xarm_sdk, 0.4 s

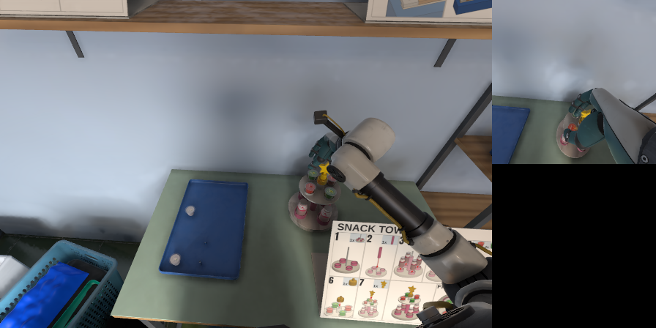R 481 -388 320, 27 32 -91, 74 -68 -2, 32, tips 15 23 124, 24 70 125, 6 70 126, -10 40 66, -21 39 59. Base. Head -20 43. Camera 81 -34 781, 68 -25 -69, -35 -94 0
arm.set_servo_cartesian([480.9, -387.9, 319.9, -178.7, -24.5, 46.8])
arm.set_gripper_position(286)
arm.move_thumb(14.9, 23.0, 124.2)
arm.move_index(23.8, 70.1, 125.3)
arm.move_middle(6.2, 70.3, 125.6)
arm.move_ring(-10.0, 40.5, 66.1)
arm.move_little(-21.0, 38.7, 59.4)
base.move(0.0, 0.0, 0.0)
head.move(-20.2, 43.1)

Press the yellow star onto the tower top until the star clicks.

arm.set_servo_cartesian([480.1, -389.1, 319.6, -178.7, -24.5, 46.8])
arm.set_gripper_position(289)
arm.move_thumb(14.9, 22.7, 124.1)
arm.move_index(23.8, 70.5, 125.2)
arm.move_ring(-10.1, 40.6, 66.2)
arm.move_little(-20.6, 38.7, 59.4)
